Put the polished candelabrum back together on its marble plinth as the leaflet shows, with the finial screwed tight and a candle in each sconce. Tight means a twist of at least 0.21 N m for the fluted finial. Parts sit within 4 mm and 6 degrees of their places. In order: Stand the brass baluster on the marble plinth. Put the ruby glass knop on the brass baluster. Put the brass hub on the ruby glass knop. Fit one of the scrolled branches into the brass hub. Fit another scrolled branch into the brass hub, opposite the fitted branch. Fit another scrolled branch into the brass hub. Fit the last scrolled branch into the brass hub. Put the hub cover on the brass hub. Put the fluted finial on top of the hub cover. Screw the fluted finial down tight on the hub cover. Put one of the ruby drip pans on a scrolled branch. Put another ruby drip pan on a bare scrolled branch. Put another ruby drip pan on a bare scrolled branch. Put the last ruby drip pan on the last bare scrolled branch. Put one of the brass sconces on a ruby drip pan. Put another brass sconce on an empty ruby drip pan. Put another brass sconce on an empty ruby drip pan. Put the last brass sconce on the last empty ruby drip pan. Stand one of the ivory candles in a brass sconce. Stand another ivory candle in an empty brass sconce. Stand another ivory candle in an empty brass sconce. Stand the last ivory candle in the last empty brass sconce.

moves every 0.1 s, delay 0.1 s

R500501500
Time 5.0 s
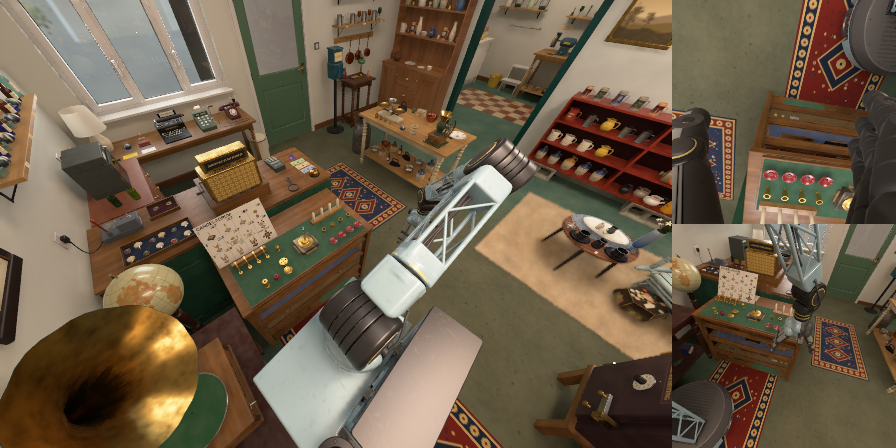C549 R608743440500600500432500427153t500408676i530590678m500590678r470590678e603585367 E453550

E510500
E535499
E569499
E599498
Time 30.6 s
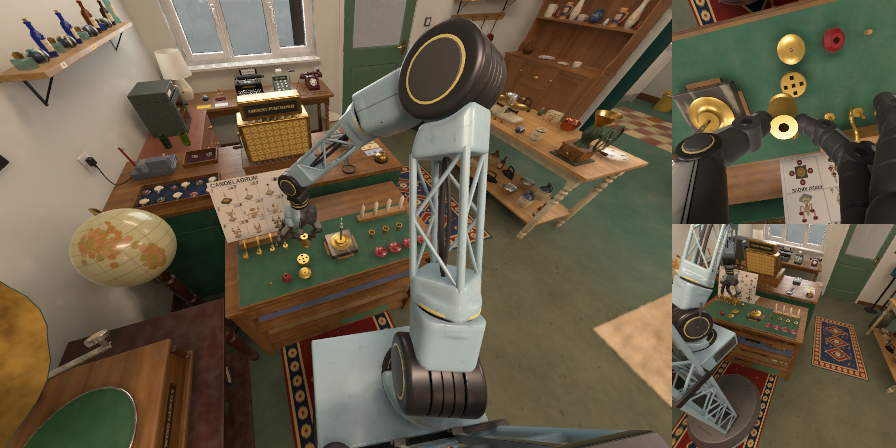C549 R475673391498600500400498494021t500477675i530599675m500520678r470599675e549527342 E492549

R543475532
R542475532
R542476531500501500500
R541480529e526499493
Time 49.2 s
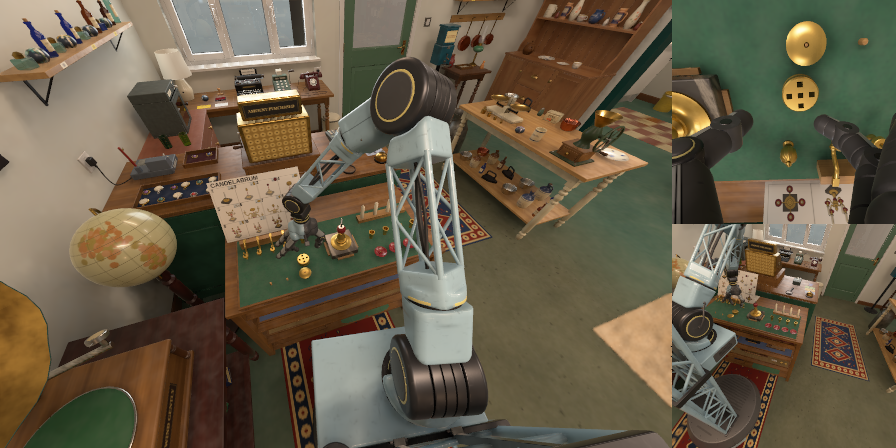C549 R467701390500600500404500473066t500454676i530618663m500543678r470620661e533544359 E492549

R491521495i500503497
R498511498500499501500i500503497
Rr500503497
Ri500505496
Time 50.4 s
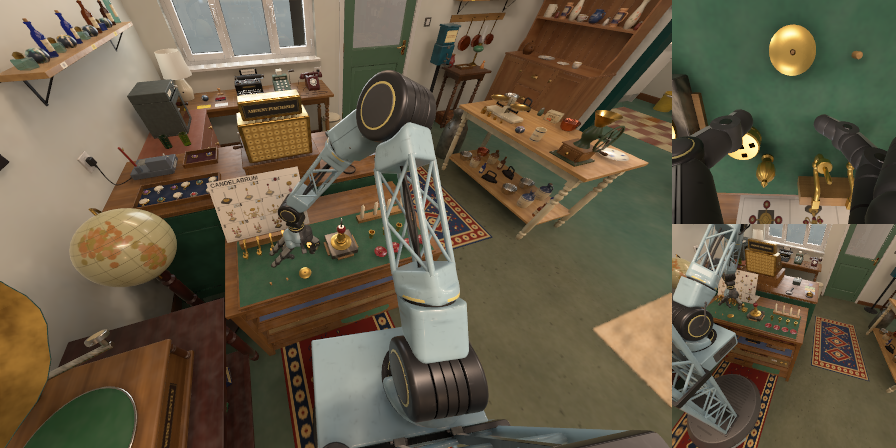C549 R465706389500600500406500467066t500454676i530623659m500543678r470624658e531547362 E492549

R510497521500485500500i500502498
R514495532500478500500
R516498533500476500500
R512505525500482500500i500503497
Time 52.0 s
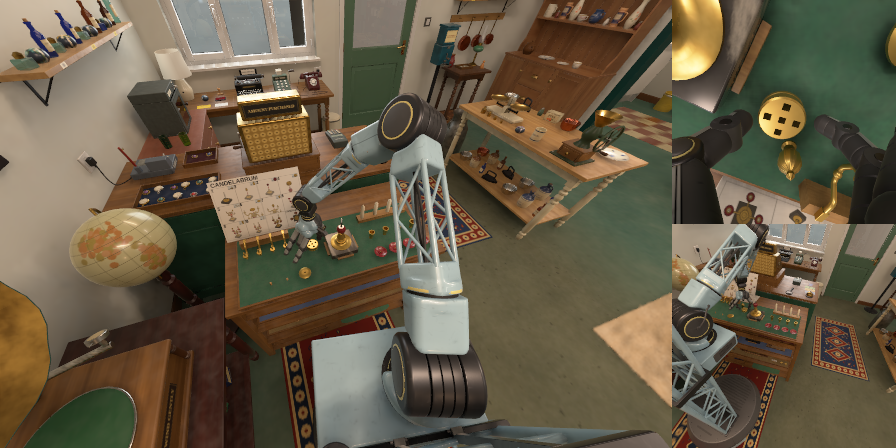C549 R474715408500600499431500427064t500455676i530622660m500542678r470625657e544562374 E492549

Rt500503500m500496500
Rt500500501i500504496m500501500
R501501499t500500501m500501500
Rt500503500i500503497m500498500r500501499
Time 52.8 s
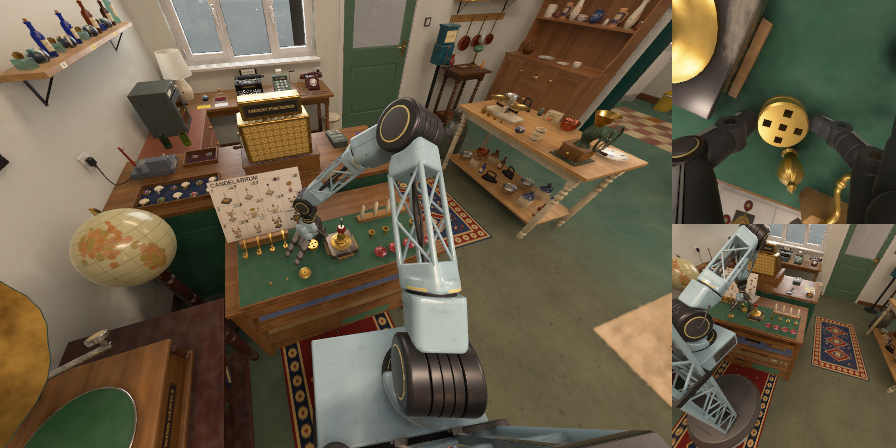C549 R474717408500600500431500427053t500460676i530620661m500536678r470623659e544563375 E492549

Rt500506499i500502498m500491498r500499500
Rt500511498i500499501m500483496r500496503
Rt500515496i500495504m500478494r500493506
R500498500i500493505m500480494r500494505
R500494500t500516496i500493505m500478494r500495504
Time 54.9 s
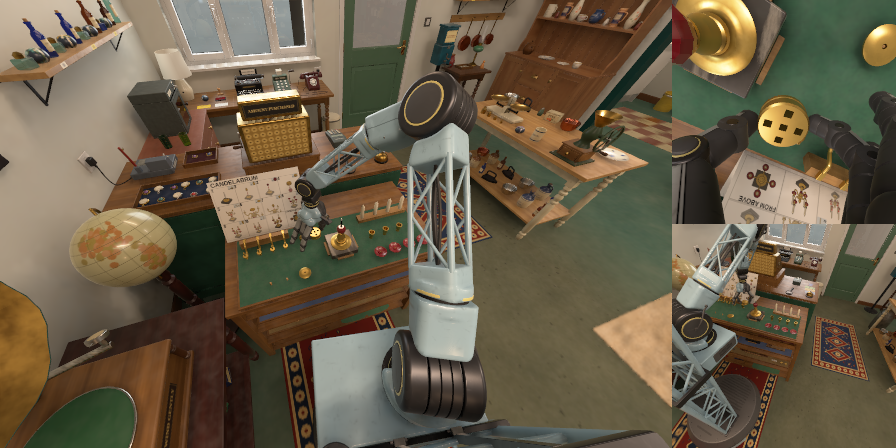C549 R480691409499600501429500430050t500462675i530595676m500534678r470603673e555546363 E492549

R526455504500505500500
R530457504500505501500
R534460505500506501500
R536466506500507500500
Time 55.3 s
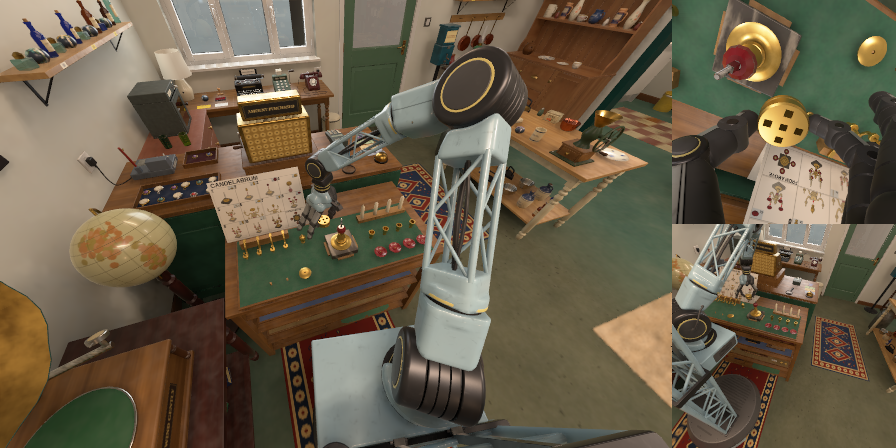C549 R493672411498600502423500436050t500462675i530595676m500534678r470603673e566535351 E492549

R535473506500507500500
R529483504500505500500
R520496503501504500500
R510503502
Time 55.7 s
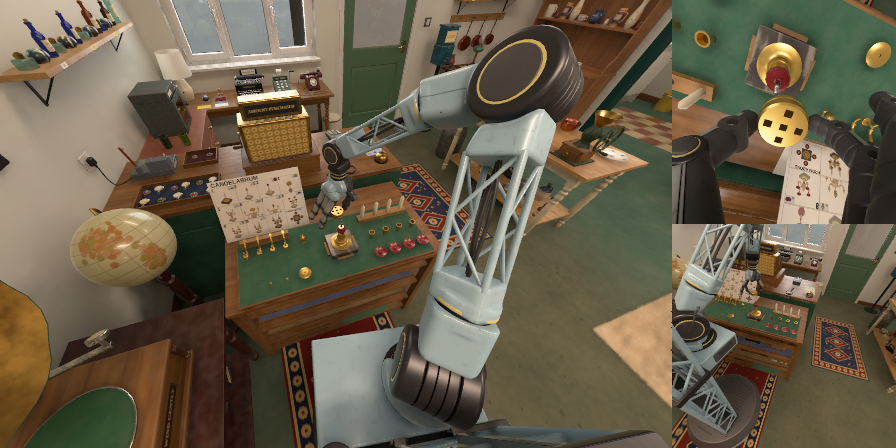C549 R505665413498600503418500442050t500462675i530595676m500534678r470603673e571530343 E492549

hold
R501501500
hold
hold
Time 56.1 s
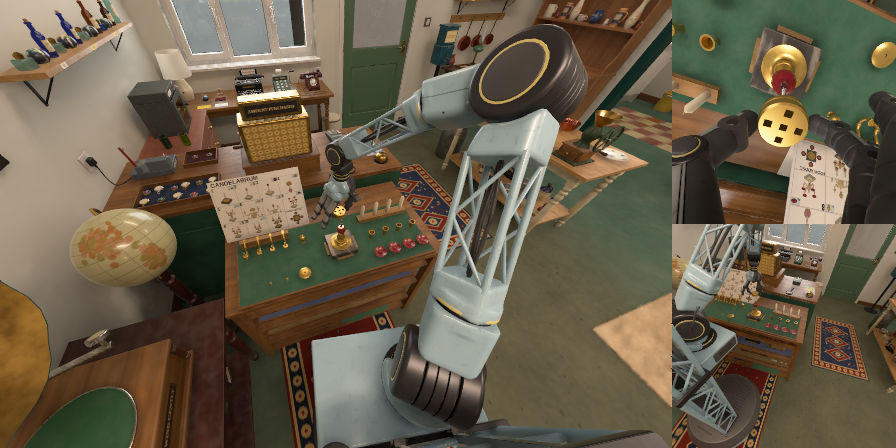C549 R506666414498600503418500443050t500462675i530595676m500534678r470603673e572530343 E492549

R501500499
R502500497
R503501496
R503502496
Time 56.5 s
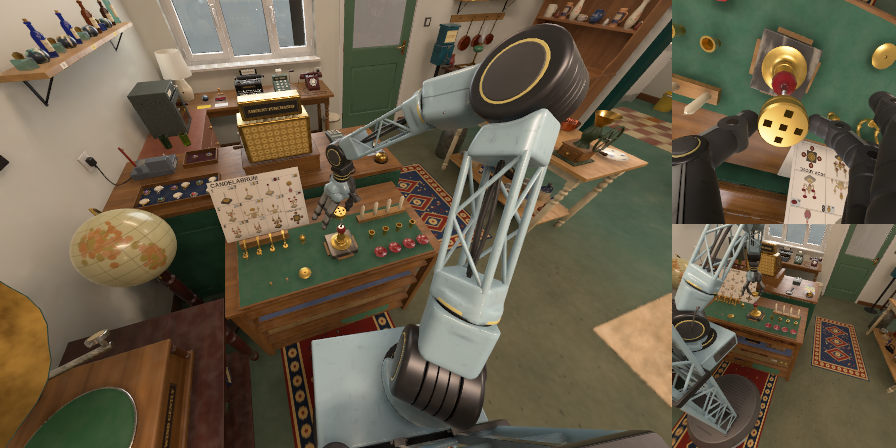C549 R506666413498600503418500443050t500462675i530595676m500534678r470603673e572530342 E492549

R503502496
R503502496
R502502496
R502503496
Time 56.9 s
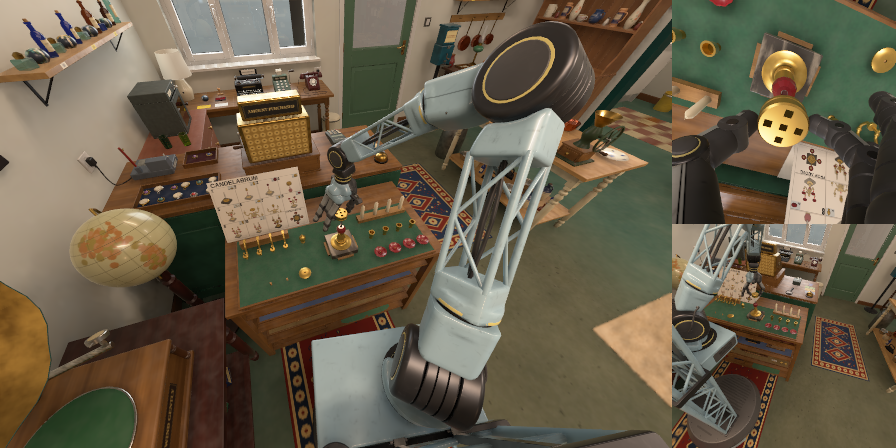C549 R508667411498600503418500443050t500462675i530595676m500534678r470603673e572529341 E492549

R502503497
R501504498
R500505499
R500505500
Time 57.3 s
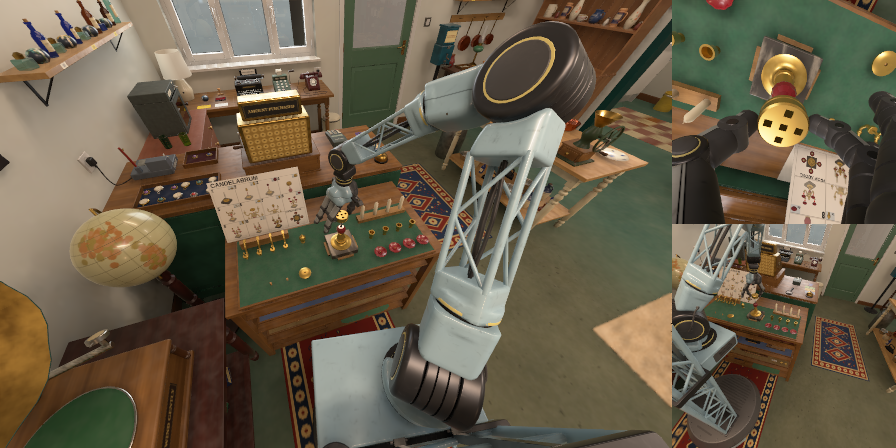C549 R508669410498600503418500443050t500462675i530595676m500534678r470603673e572530342 E492549

R500504500500500501500
hold
hold
hold
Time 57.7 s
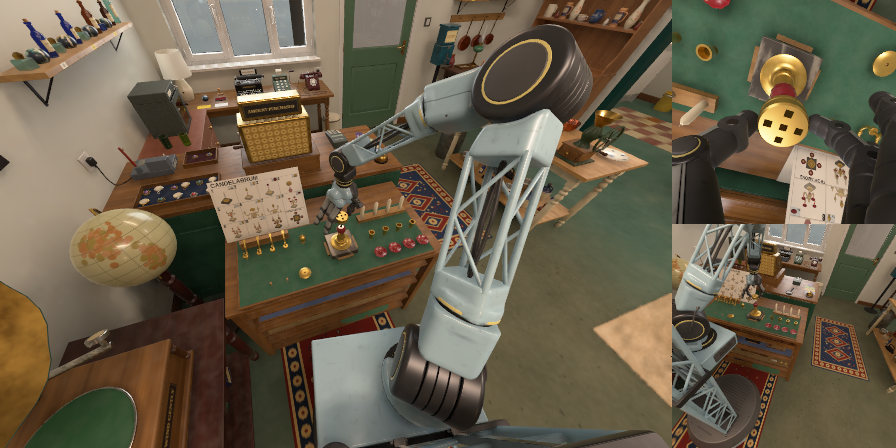C549 R508670410497600503418500443050t500462675i530595676m500534678r470603673e573530342 E492549

R500504500
R500509500
R500513500
R500513500
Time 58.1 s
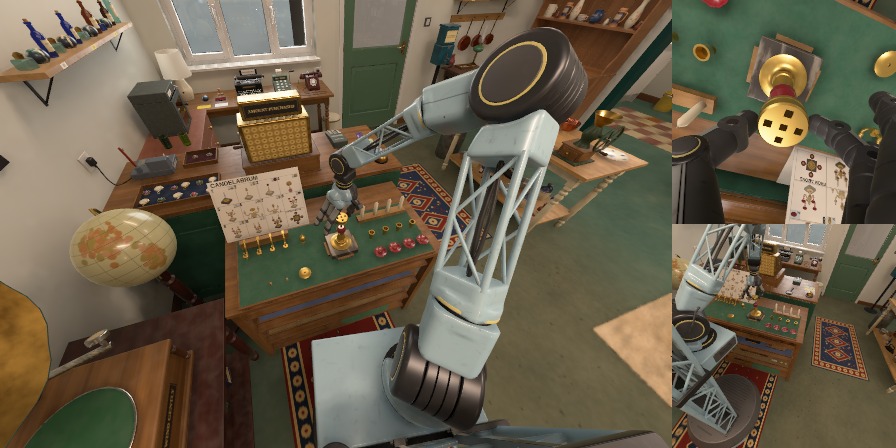C549 R508673410497600503418500443050t500462675i530595676m500534678r470603673e573532344 E492549

R501513500
R500513499
R500512499e501505505
R500510500e501505504
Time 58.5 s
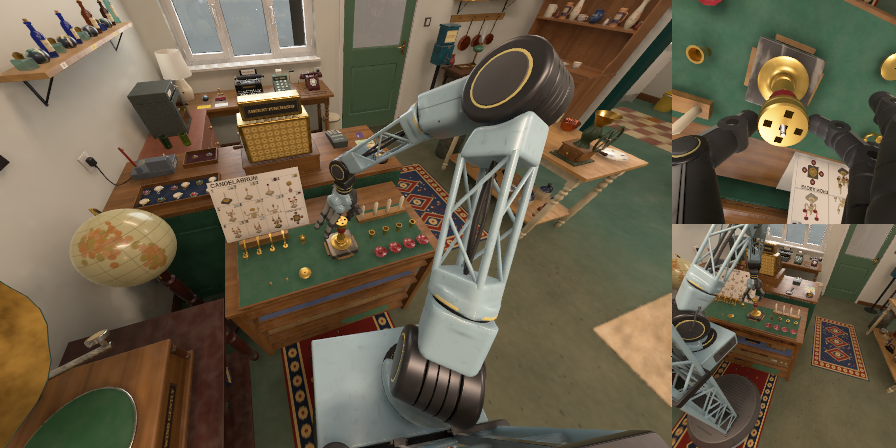C549 R508679410497600503418500443050t500462675i530595676m500534678r470603673e572534348 E492549

R500509500
R500508500
hold
R500501500
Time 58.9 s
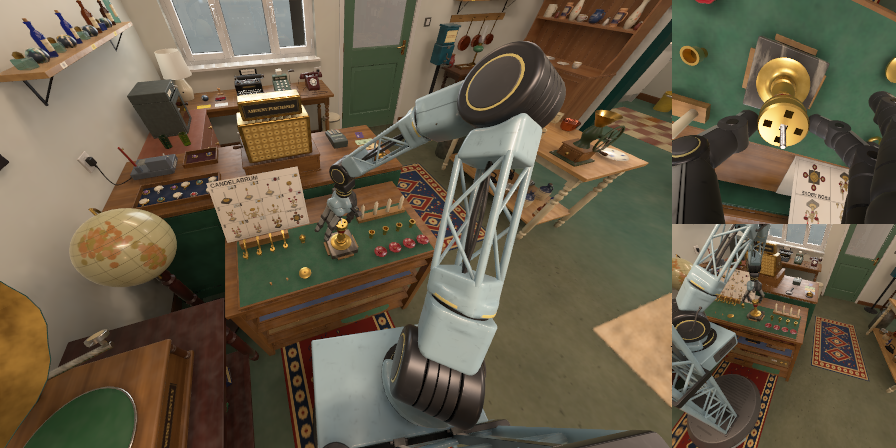C549 R508682410497600503418500443050t500462675i530595676m500535678r470603673e572536349 E492549

hold
hold
R500501500t500511498m500483496r500504498
Rt500504499m500494499r500501499
Rt500499500m500501500r500499500
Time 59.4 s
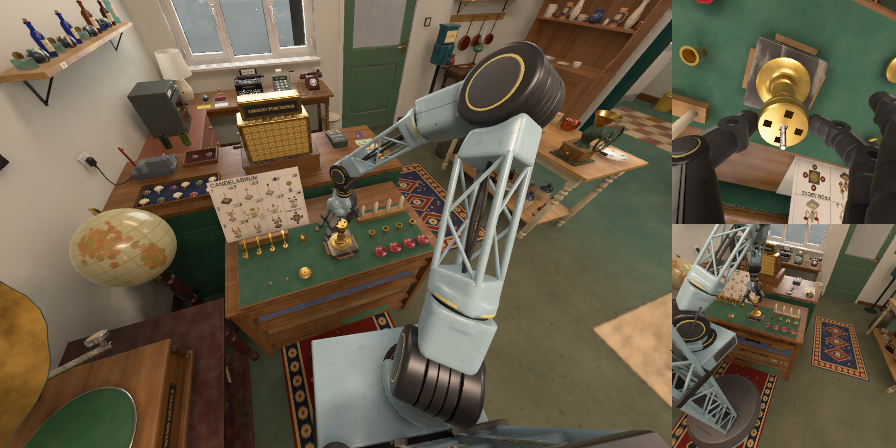C549 R508682410497600503418500443051t500461676i530595676m500535678r470605672e572536349 E492549

Rr500499501
Rt500499500r500496502
Rt500499500m500501500
Rt500497500i500504498m500503500r500503498
Rt500493500i500512494m500508500r500512493
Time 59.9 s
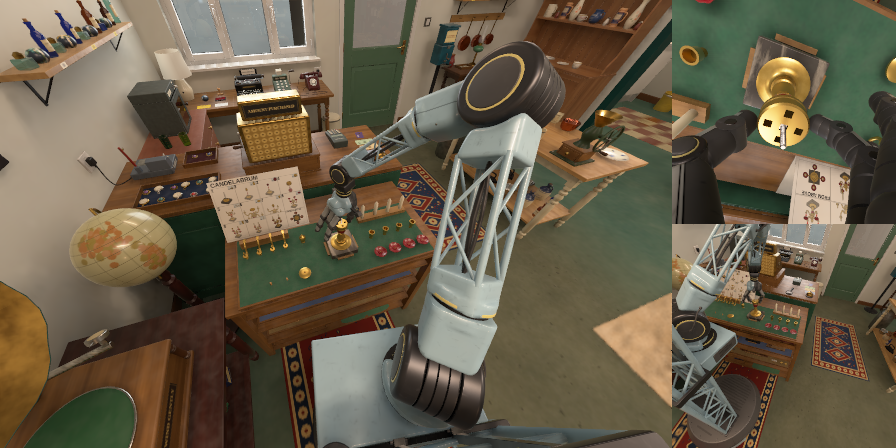C549 R508682410497600503418500443055t500459676i530595676m500537678r470600675e572536349 E492549

Rt500493500i500517491r500516489
Rt500496500i500516490r500516489
R500499500t500499500i500515489m500501500r500510492
R500491500i500512491r500509492
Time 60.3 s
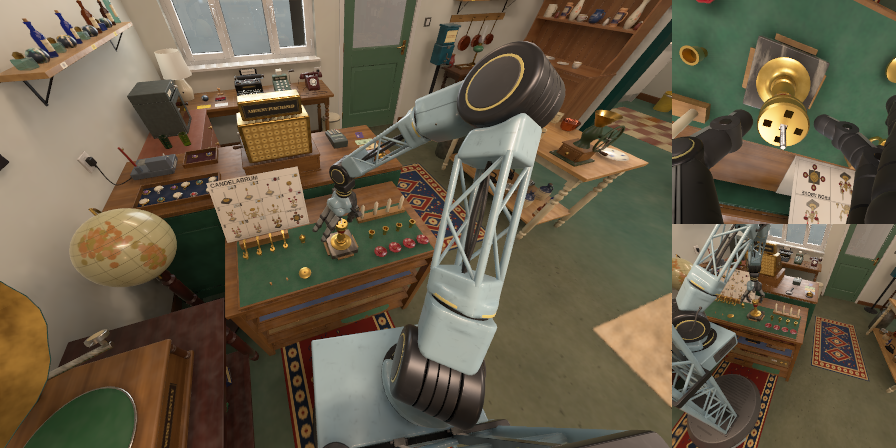C549 R508682410497600503418500443068t500454676i530613666m500544678r470615665e572536349 E492549

R497483499i500509493r500505496
R482480498500501501500r500505496
R464483497499503503500
R449490497499504505500r500504496
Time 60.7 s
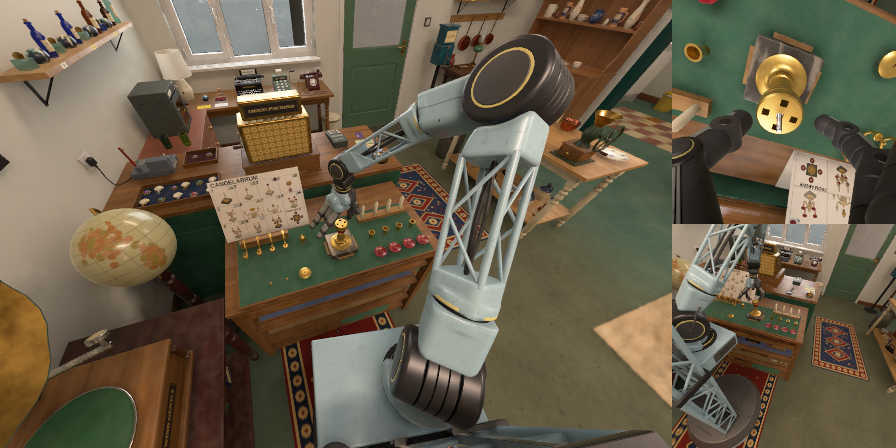C549 R503674410496600503417499444067t500454676i530624657m500544678r470622660e569533347 E492549

R443498496500504505500t500502500m500498500
R441505496500504505500t500505500m500495500e476508515
R440508496500504505500t500508500m500492500
R441510495500504506500t500511500m500490500
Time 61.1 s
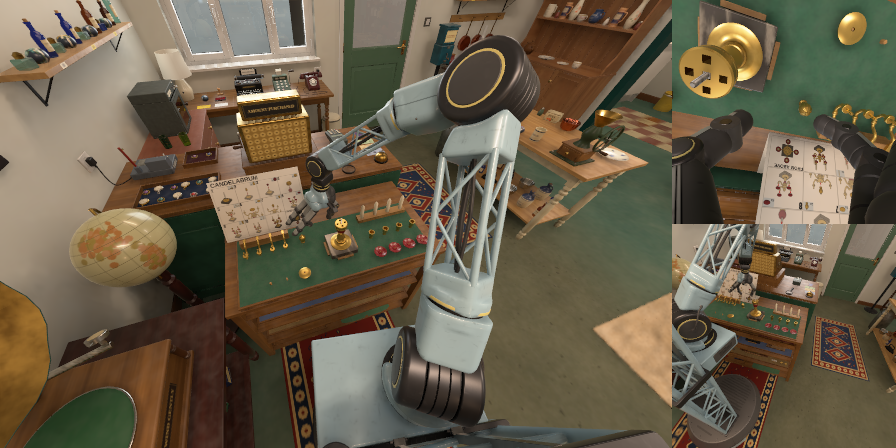C549 R479674408489599503414493449062t500456676i530624657m500541678r470624657e559536353 E492549

R441511495500504506500t500512500m500489500
R442514495500504505500t500512500m500488500
R442516496500504505500t500508500m500494500
R442517495501503505500t500504499m500494498r500499501
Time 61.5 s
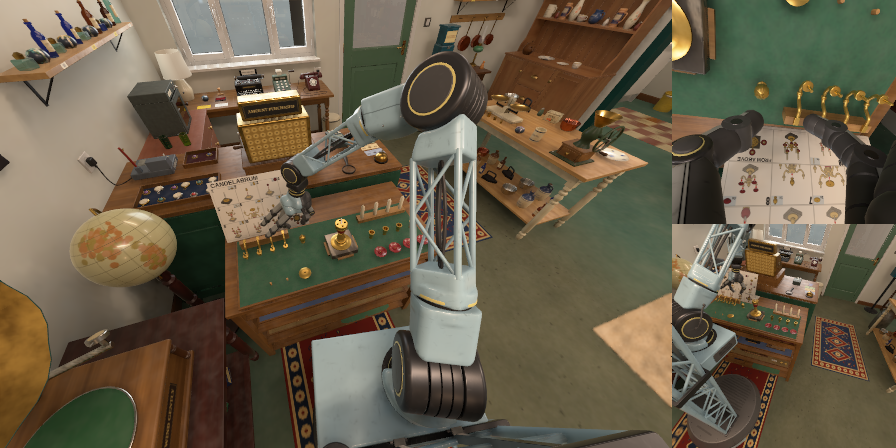C549 R454679406483598503412486455036t500469676i530624657m500528678r470625657e544543359 E492549

R443516495501503505500t500501500m500499500r500501500
R443517496501504505500t500503500m500497500e464517509
R443517496501505506500m500497500r500499501e464518508
R442517496501505506500t500508498i500496503m500488496r500495504
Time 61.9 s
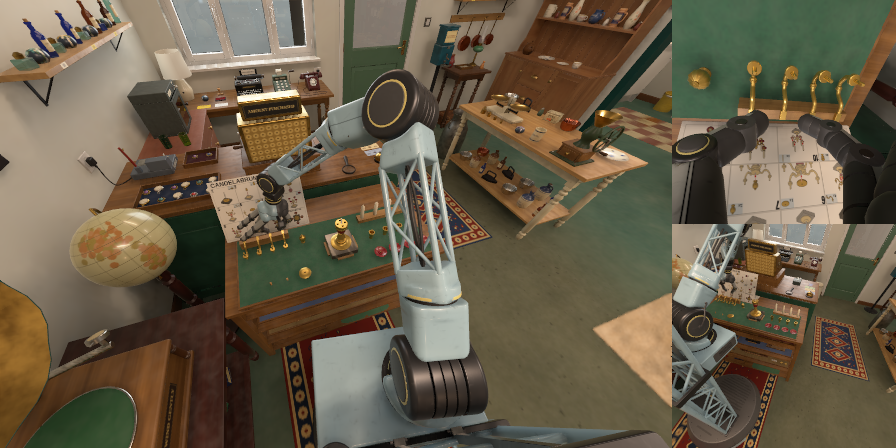C549 R429685404477597505411481460029t500472675i530624657m500525678r470625657e527551364 E492549

R443516495501505507500t500501500i500500499m500499500r500501499
R445518495502506508500t500502500i500501499m500498500r500502498
R451519496502507508500t500499501i500503497m500505502r500503497
R466519497502505506500t500499501r500505496
